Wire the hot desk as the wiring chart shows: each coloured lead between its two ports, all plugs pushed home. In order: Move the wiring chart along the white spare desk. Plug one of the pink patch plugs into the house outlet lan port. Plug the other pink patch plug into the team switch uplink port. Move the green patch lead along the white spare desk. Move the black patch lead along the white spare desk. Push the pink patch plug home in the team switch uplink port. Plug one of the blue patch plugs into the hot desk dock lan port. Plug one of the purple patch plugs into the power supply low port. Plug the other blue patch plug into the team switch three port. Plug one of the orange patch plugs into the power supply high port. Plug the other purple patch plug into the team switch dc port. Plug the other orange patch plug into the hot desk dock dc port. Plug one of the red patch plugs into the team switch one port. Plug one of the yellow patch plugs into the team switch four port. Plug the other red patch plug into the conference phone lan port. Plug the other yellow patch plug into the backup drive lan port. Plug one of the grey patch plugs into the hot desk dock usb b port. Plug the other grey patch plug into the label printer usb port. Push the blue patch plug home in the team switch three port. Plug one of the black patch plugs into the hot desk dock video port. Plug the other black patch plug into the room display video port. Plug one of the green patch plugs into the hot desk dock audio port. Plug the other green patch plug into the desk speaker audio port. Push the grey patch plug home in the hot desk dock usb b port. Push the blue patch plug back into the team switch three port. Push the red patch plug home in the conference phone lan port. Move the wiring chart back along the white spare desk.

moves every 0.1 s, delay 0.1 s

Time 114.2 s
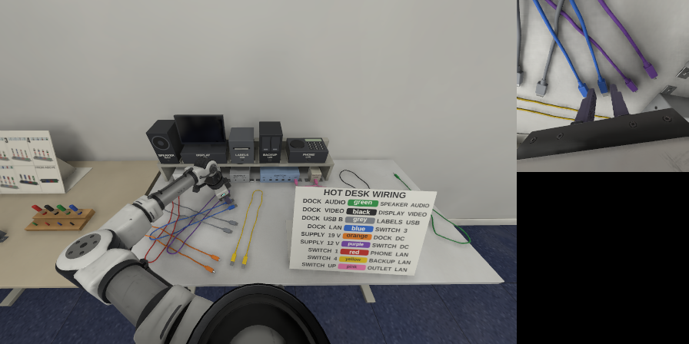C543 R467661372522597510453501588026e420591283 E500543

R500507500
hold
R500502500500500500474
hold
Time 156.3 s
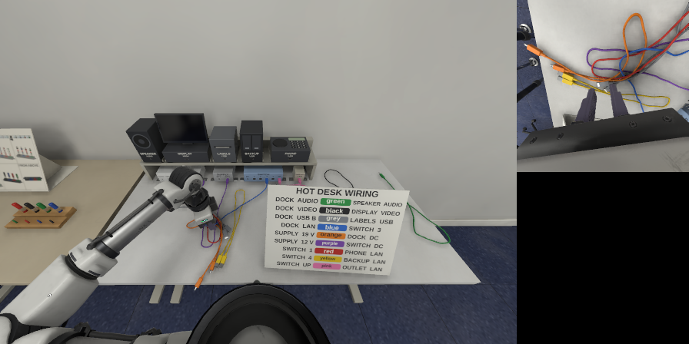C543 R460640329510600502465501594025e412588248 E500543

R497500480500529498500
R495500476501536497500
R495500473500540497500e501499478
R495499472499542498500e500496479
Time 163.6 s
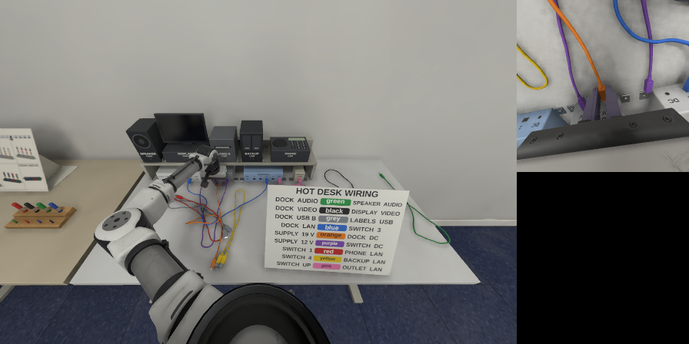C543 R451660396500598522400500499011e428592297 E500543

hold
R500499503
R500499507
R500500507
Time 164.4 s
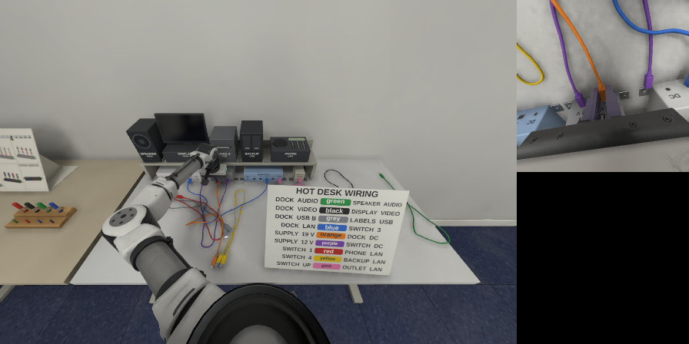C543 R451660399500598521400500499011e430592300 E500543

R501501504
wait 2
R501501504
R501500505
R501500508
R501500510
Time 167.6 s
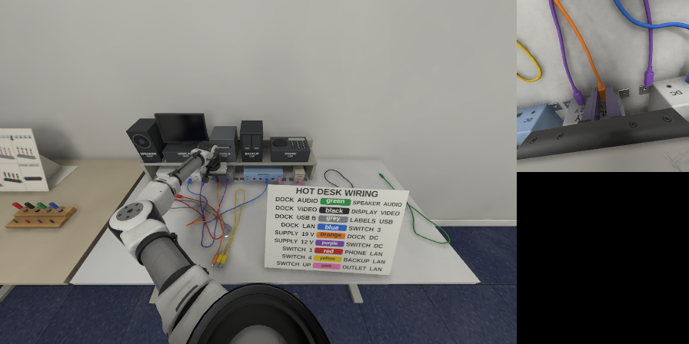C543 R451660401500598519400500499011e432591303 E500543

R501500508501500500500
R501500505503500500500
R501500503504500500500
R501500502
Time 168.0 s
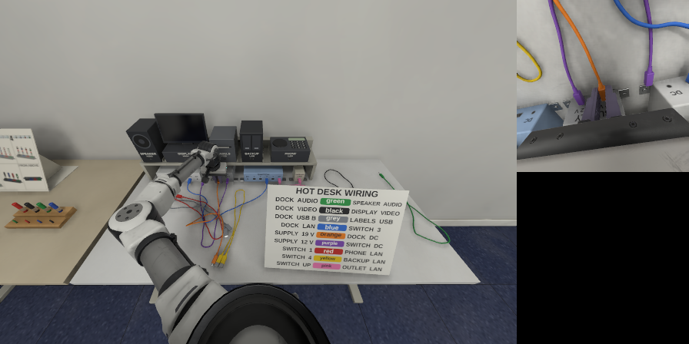C543 R451660401500598520400500499011e431591301 E500543

hold
hold
R501500500
R501500498
hold
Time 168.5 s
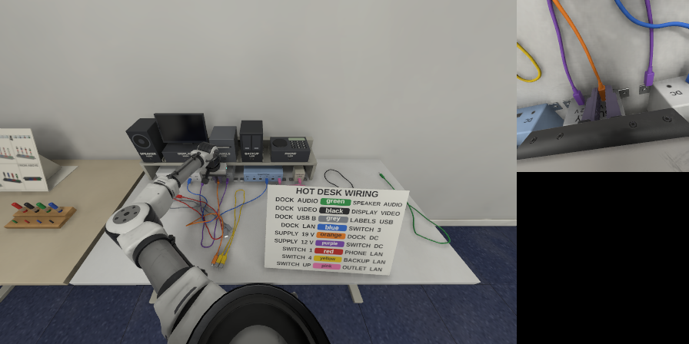C543 R451660401500598522400500499011e430592300 E500543

hold
R501500499500500500512
R501500500e500496501
hold
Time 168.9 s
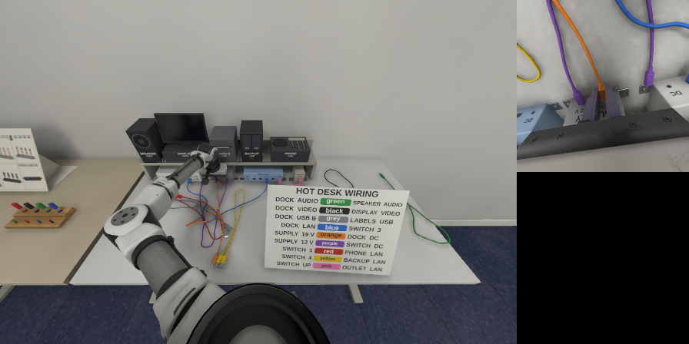C543 R451660401499597523400500499011e430591300 E500543

hold
hold
hold
hold
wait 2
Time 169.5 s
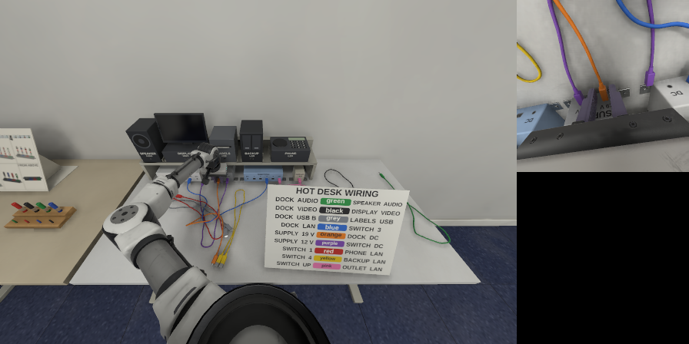C543 R451659401500597523400500499023e430591300 E500543

R500489498
R499477496
R493465494501502500500
R484462493503504500500e488482485
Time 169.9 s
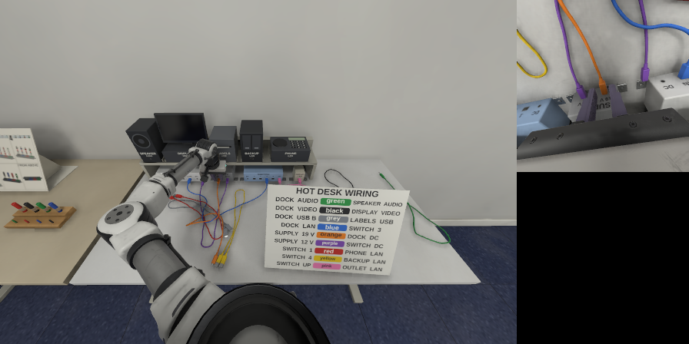C543 R451653400500597523400500499023e429589299 E500543

R471471494505507500500e485487478
R461487496506509499500
R463508498506509499500
R471519501505507499500
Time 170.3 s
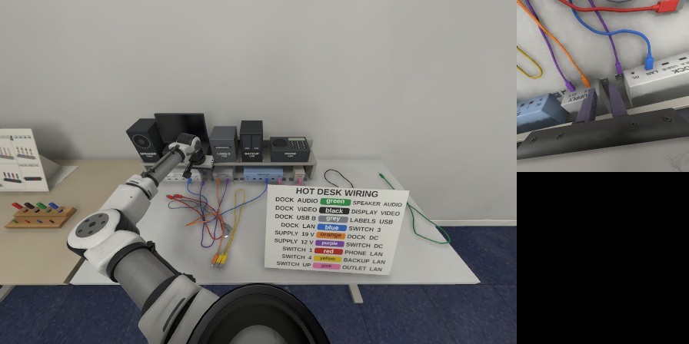C543 R438644398503595530401500510023e424585291 E500543

R482522502503505500500
R489517502502503500500
R495510501
hold
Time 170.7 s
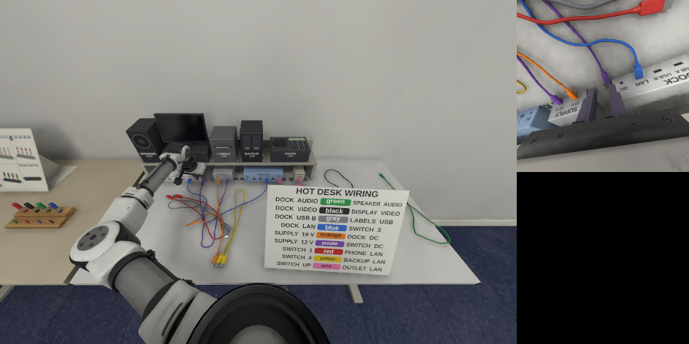C543 R431652398506594534401501517023e423592288 E500543

hold
hold
R499505503496494501500
R498511506492489501500
R499519507491489501500e514497523
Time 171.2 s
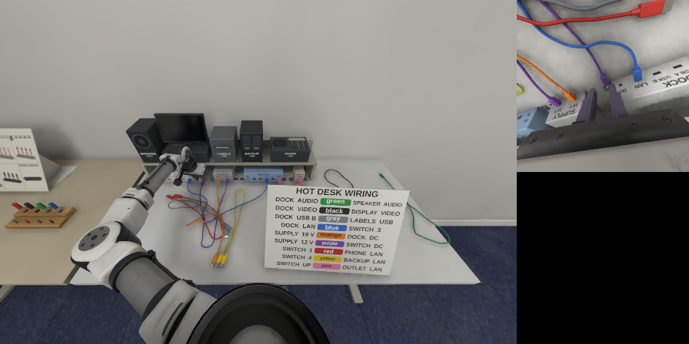C543 R431654399504595531401500511023e425591292 E500543

R499524505493491501500
R499521502496494500500
R500516500499498500500
R500509500
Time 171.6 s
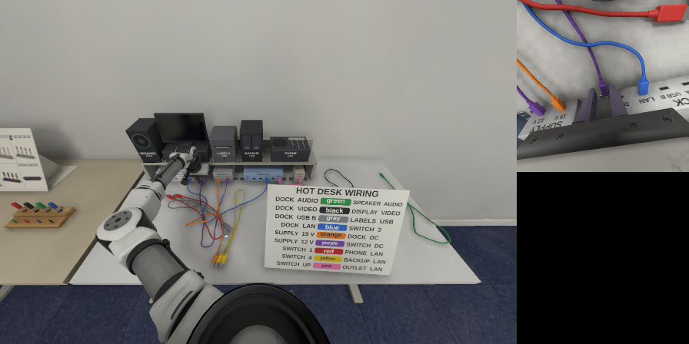C543 R430661400500597522400500500023e428592297 E500543

hold
hold
R500501500500500500477
hold
hold
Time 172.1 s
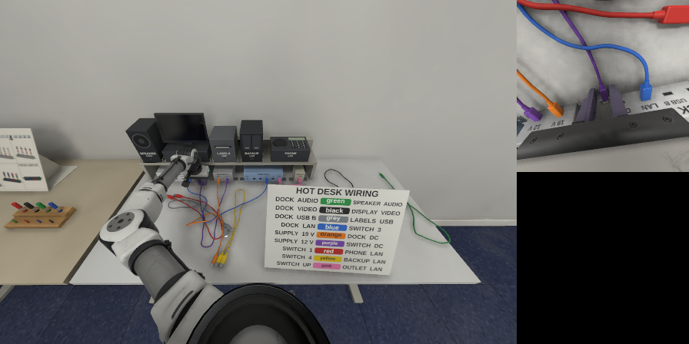C543 R430663400500597523400500500023e429593297 E500543

hold
hold
hold
hold
hold
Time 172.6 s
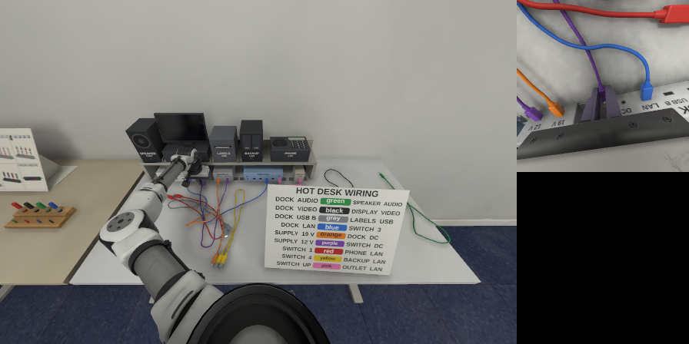C543 R431663400500597523400500500011e429594297 E500543

R500493491
R502482483
R511465482e486480483
R522454486e490474489
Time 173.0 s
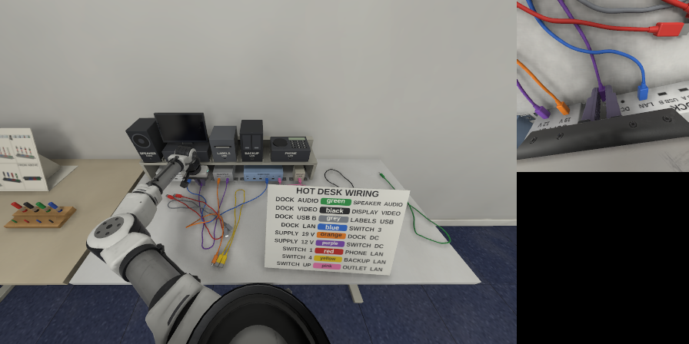C543 R431658396500597523400500500011e426592293 E500543

R536455491e495474495
R548464494e501481503
R557478497e505488510
R561490499e509493516
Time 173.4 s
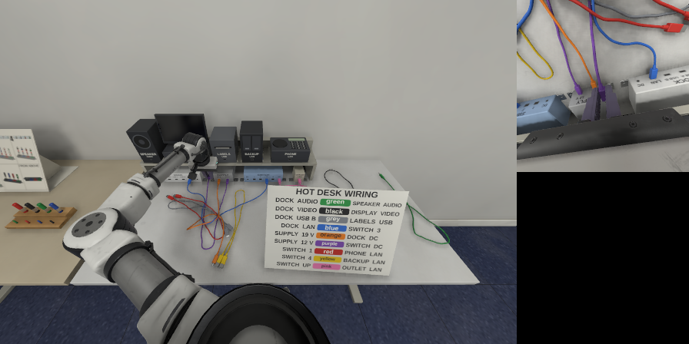C543 R447643392499597523400499500011e423584291 E500543

R563501499e512498520
R562503501500499499500
R558515501
R551528502e519513523
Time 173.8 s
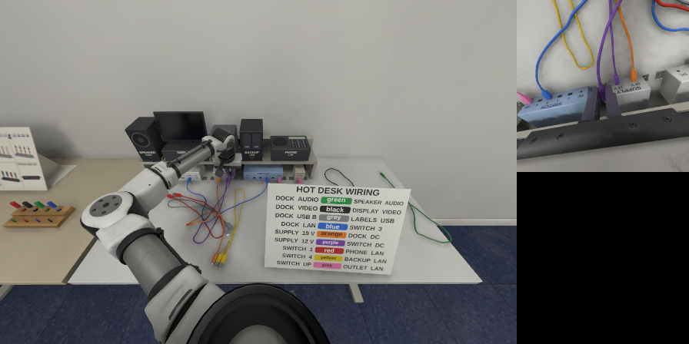C543 R473640392499597523400500499011e428579299 E500543

R537535506e518516520
R523536509e515516515
R512530508
R505518508
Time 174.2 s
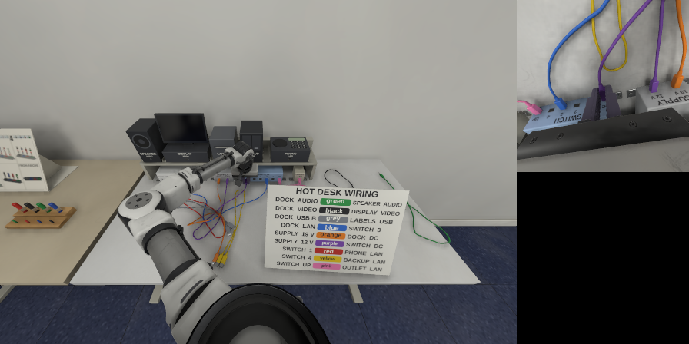C543 R487656395500597523400500499011e435587307 E500543

R501509504
R500503501
R500500500
hold
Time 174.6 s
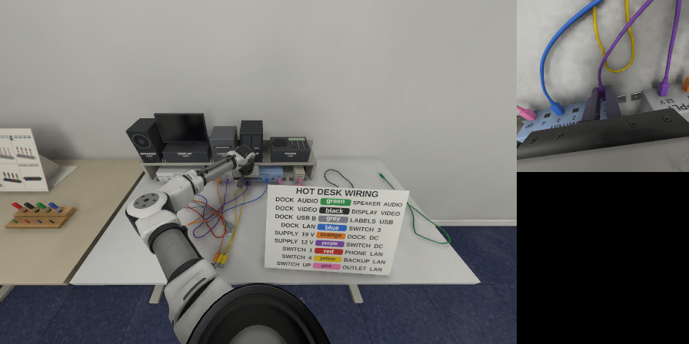C543 R488660396500597523400500499011e437590309 E500543

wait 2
R500499503
R500499506
R500500507
R500501506
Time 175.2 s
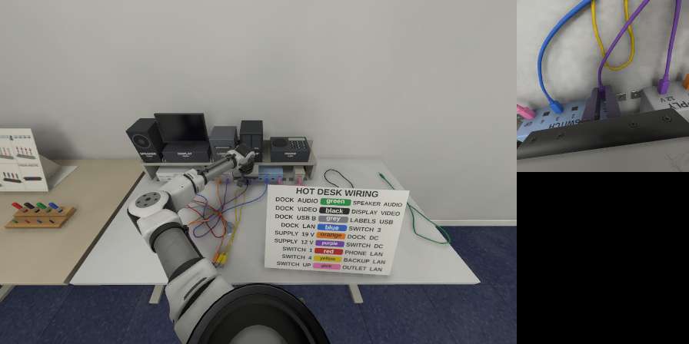C543 R488659398500597523400500499011e438590309 E500543

R500500505
R500500505
R500500505
hold
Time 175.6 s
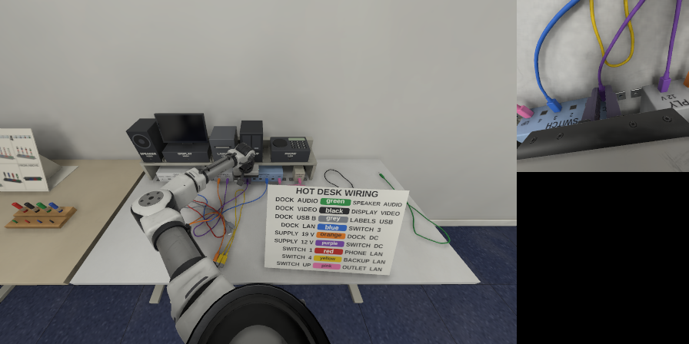C543 R488659399500597522400500499011e439590311 E500543

hold
R500500504
R500500506
R500500508
R500500510
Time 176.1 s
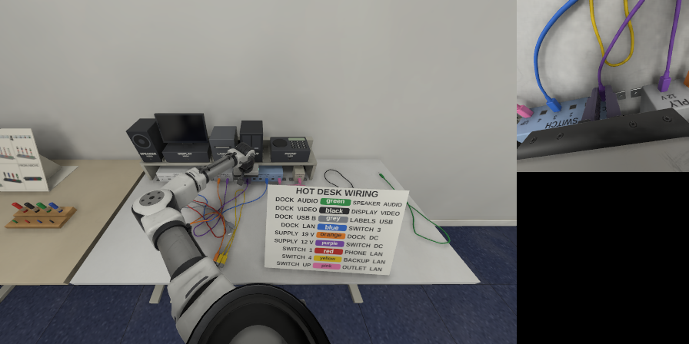C543 R488659400500598522400500499011e440591311 E500543

R500500510
R500500509
hold
hold
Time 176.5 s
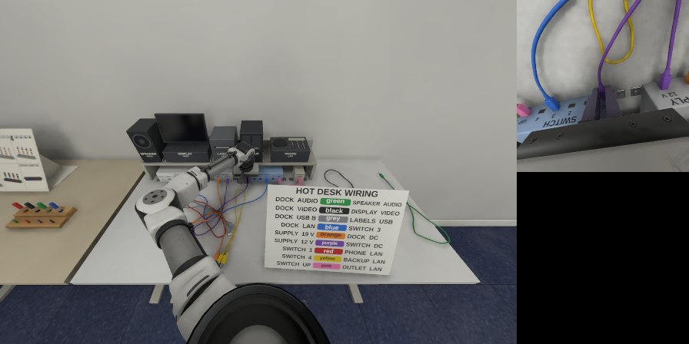C543 R488660401500598521400500499011e441591312 E500543

R500500506
R500500503
R501500501
R501500499
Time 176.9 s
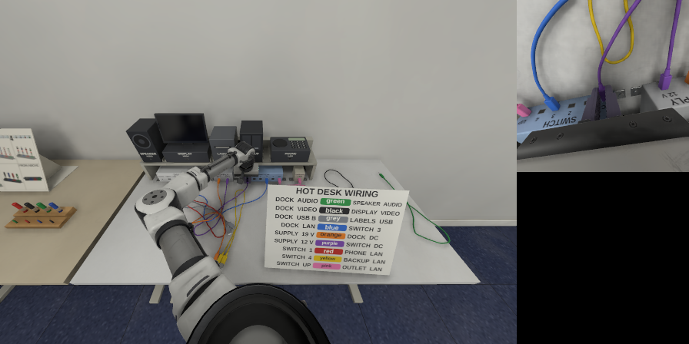C543 R488659401500598521400500499011e440591312 E500543

R501499499501500500500
hold
hold
R501500500500500500512
hold
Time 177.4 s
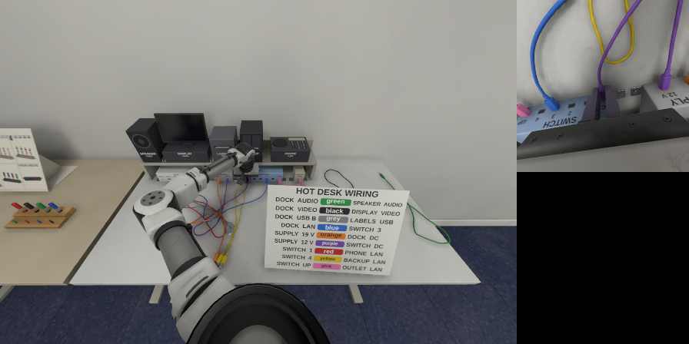C543 R488660400499597523400499499011e440591311 E500543

hold
hold
hold
hold
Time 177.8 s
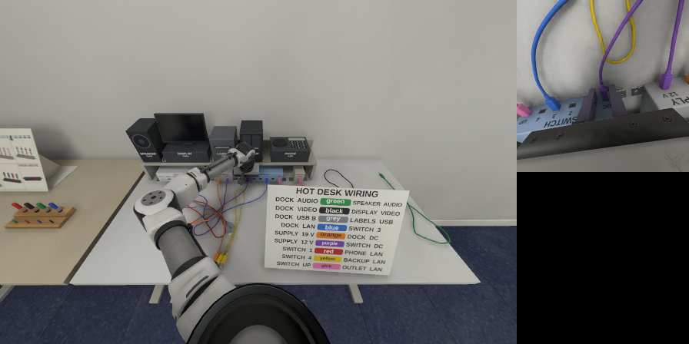C543 R488659400499597523400499499023e440591311 E500543

hold
hold
R500488498e498490500
R499475495500502500500e494484497
R498462490500509500500e488480491
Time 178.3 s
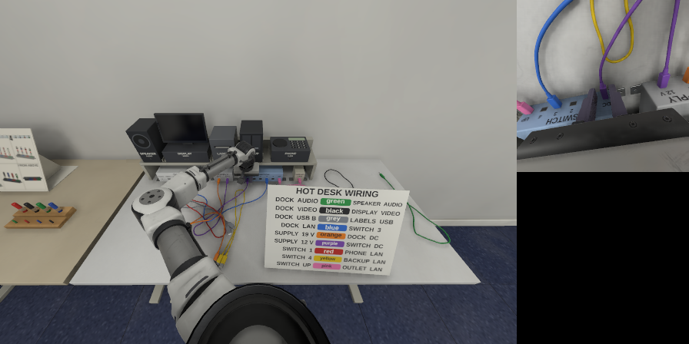C543 R488654399499597523400499500023e439587310 E500543

R497459484500517500500e484481486
R495467477500526500500e480486479
R493479470500533500500e478493474
R491490466500537500500e478499472
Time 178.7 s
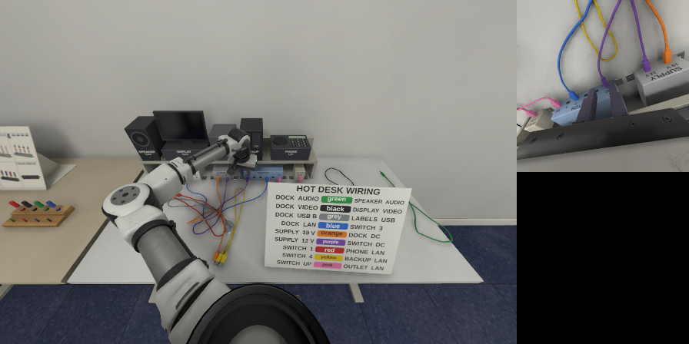C543 R486641390507597522406499534023e431581302 E500543

R490498464499537500500e479504471
R490501464499536500500e482506472
R490499464500536500500e484504473
R490499464500537500500e486504474
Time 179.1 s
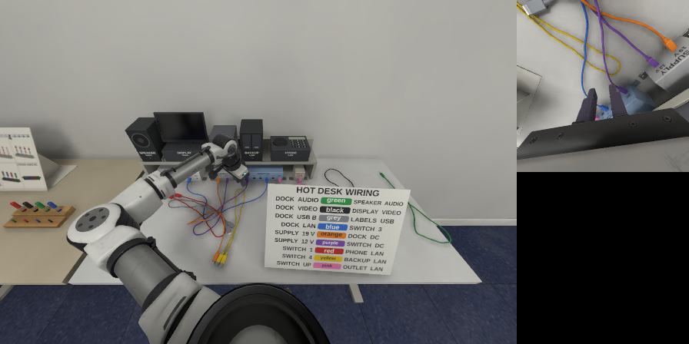C543 R482640375518597515437500578023e423583290 E500543

R490501463499537500500e488506476
R490499465499536500500e490503478
R490500464499536500500e491503479
R490500463499537500500e492503480
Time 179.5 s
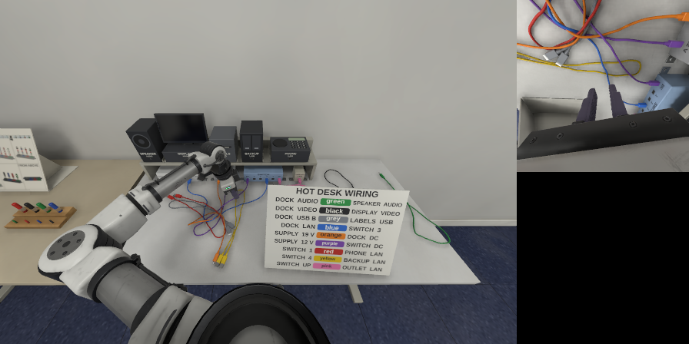C543 R478640360523597503485501599023e418585280 E500543

R490501463499537500500e493503481
R491500464500536500500e494501482
R490500463500536500500e494499481
R490500463499536500500e495499483
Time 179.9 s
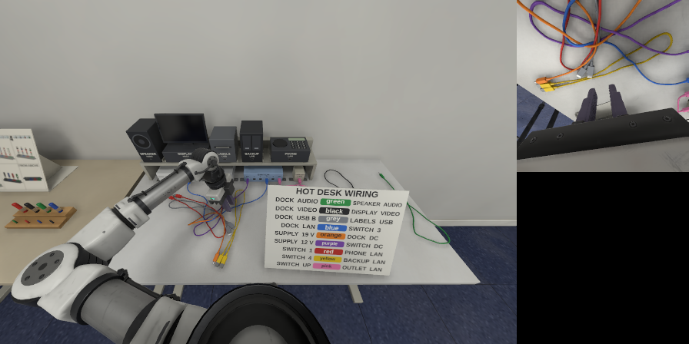C543 R474640344522597490538501593023e415586271 E500543

R490500464499537500500e495498483
R491500464500537500500e495496482
R490500463500536500500
R490500463499536500500
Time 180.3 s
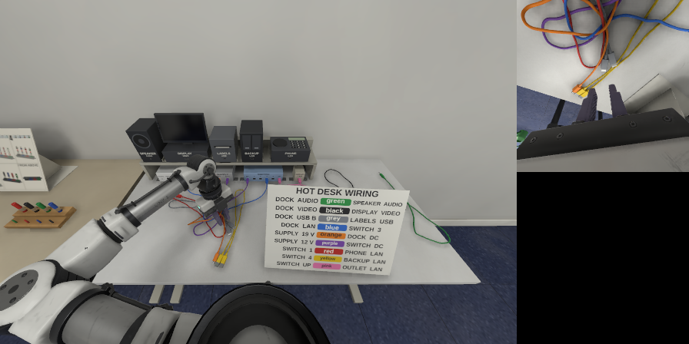C543 R470639330515597481576501565023e414584265 E500543

R491501464499536500500e497497481
R491506466499537500500e497495481
R491512469500536500500e497481482
R493518475500532500500
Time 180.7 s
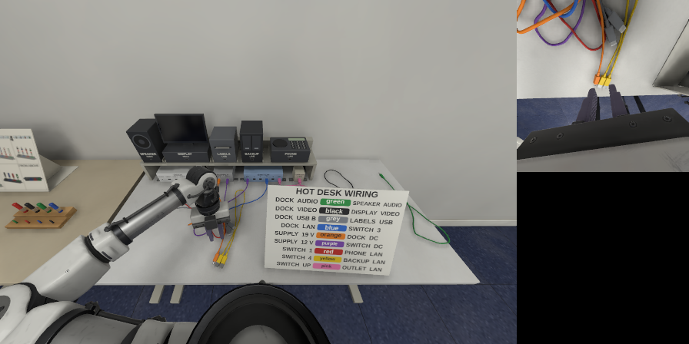C543 R466642314503597475599500511023e412581255 E500543

R495521482500527500500
R497521488499519500500
R498517493500512500500e501502499
R499509497500506500500
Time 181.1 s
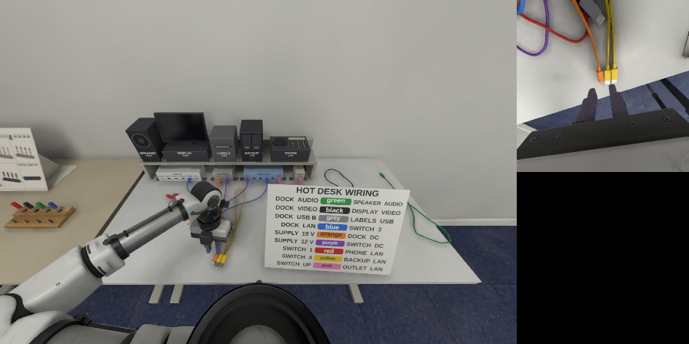C543 R464649308496597475599500483023e412582252 E500543

R500503499
hold
hold
R500505509500502500500
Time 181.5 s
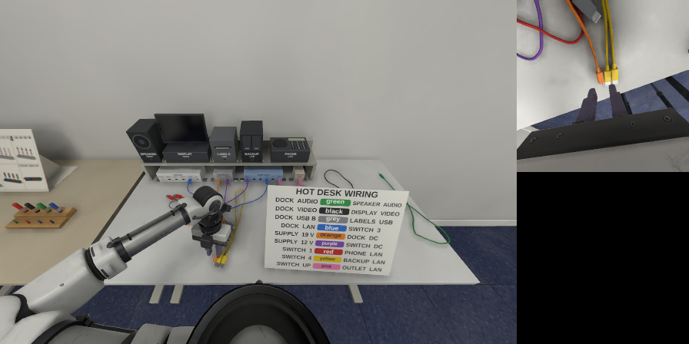C543 R464652308495597475598500479023e412582252 E500543

R499511518500504500500
R499518521500504500500
R500521518500503500500
R500520510
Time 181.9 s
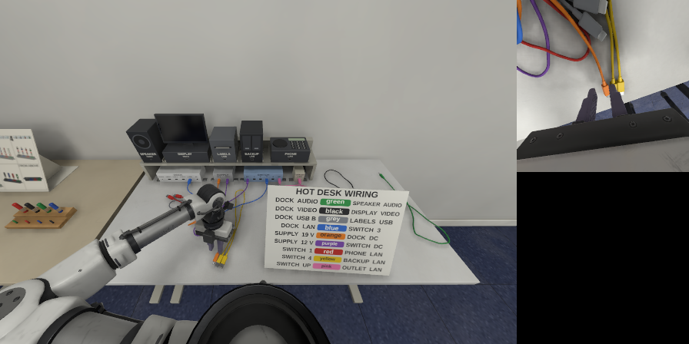C543 R464657315494597475597500475023e412585258 E500543

R501516504
R503509500
R506503498
R508500497
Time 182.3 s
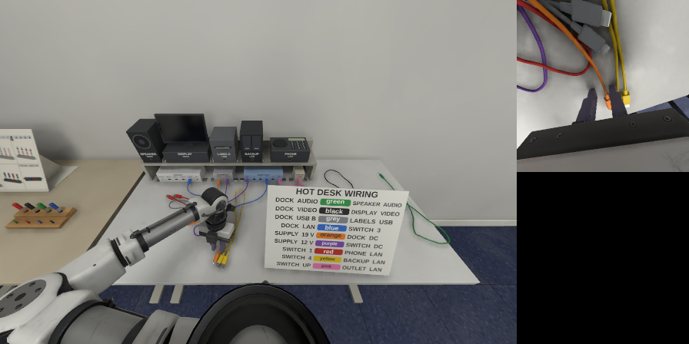C543 R465663316494597475597500474023e413589261 E500543

R508500497
R503500498
R497500497
R493500494
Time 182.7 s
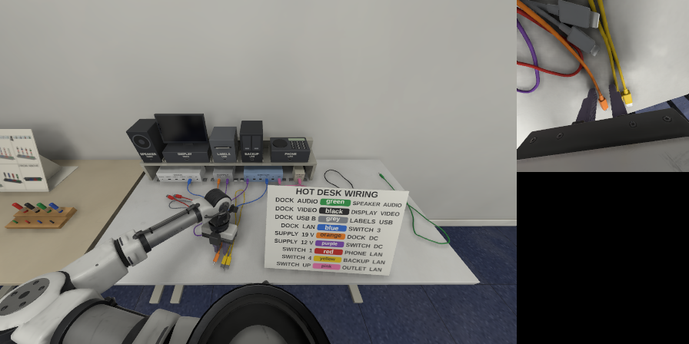C543 R467663315494597475597500474023e413589262 E500543

R494500490
R495501488
R496502488
R498501492
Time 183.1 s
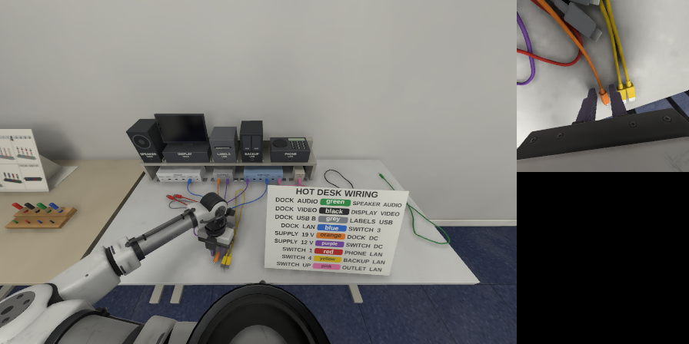C543 R464663311494597476597500474023e413589256 E500543

hold
R500501498500500500477
hold
hold
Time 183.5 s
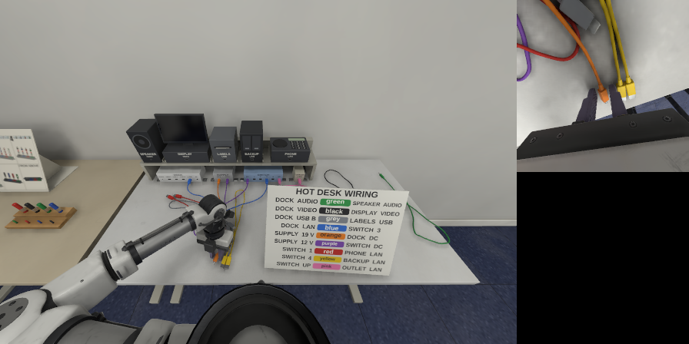C543 R464663310493597476597500474023e412589255 E500543

hold
hold
hold
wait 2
R499489502500497500500
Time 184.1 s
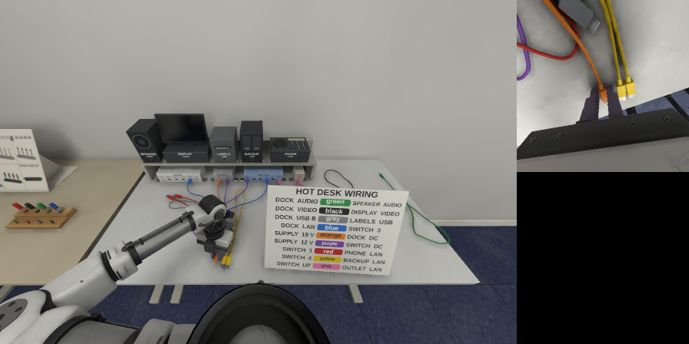C543 R464663310494597476597500474015e412589254 E500543

R498476505500492500500
R495466510500483500500e499484500
R493463515500474500500e499484500
R491464519500467500500e499487500
